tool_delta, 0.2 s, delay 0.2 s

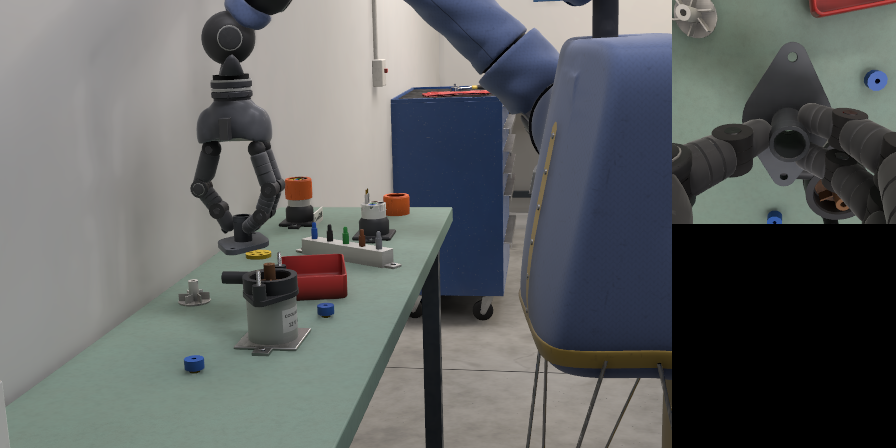R -154 279 1407, 0 100 -1, 98 0 -20, 15, tips 0 -19 176, 15 19 177, -15 18 177. Base. Camera 435, -1 20 98, 100 4 0

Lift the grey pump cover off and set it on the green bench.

R532476573501500499485t500509497i500493498m500492497 B500500500
